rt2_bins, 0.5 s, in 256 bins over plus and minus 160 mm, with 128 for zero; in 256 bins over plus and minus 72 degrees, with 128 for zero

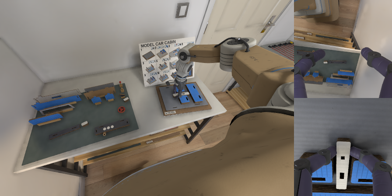R 407 -472 46, -1 -2 -100, 93 -37 0, 17, tips 0 -17 146, 0 17 146. L 179 297 503, 0 1 -100, 4 100 1, 60, tips 0 39 146, 0 -38 146. Base. Head -31 52. Camera 79 -40 648, 53 -32 -78, -52 -85 0

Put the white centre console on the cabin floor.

0 128 128 128 128 128 128 180 128 115 130 128 144 131 128 128 128 128 128 128 133 128 128 128 128 128 128 128 128 128 128 128
